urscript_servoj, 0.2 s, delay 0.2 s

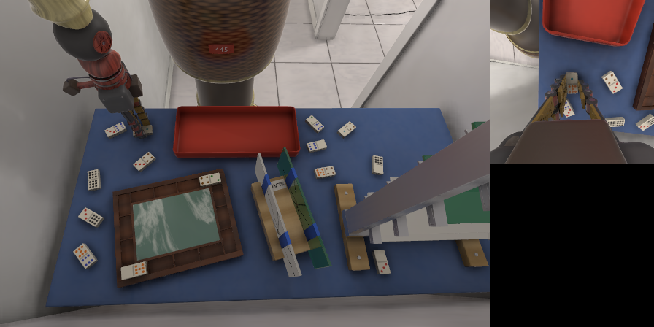R joints 35 37 39 108 -5 -4 -131, 341 -218 788, 1 0 -100, 98 18 1, 25. Torso joints 355. Base. Camera 719 15 1374, -41 5 -91, 5 100 4
servoj([0.6182, 0.6426, 0.6726, 1.8933, -0.0815, -0.0753, -2.2914])
rq_move(207)
set_torso([0.355])
set_base([0.000, 0.000, 0.0000])

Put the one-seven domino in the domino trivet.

servoj([0.6155, 0.6380, 0.6826, 1.8882, -0.0377, -0.0770, -2.3330])
rq_move(219)
set_base([0.000, 0.000, -0.0002])
